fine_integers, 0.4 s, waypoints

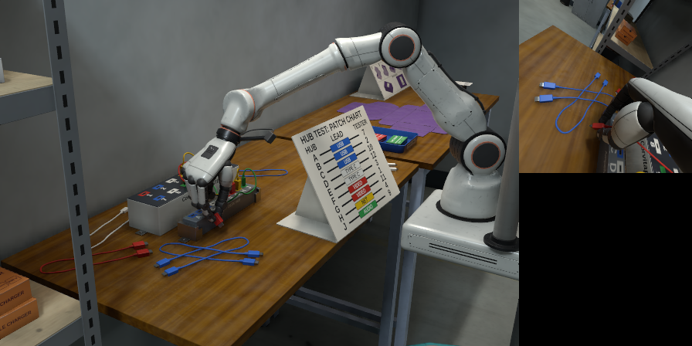R 587 465 938, 0 -3 -100, 21 98 -3, 1, tips 17 46 177, 25 71 175, 9 64 89, -15 61 79, -31 59 72. Base. Camera -224 1517 1560, 50 -79 -36, -84 -54 1
58686,46466,93797,3383,31217,-434,70,1660,4577,17703,2500,7147,17493,946,6407,8946,-1458,6140,7908,-3118,5925,7220,0,0,0

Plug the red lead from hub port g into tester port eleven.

63008,40574,103648,8750,27835,-1208,0,2259,6282,17203,2689,5847,16899,943,6412,8942,-1494,6191,7856,-3047,5916,7233,-4,-2,2
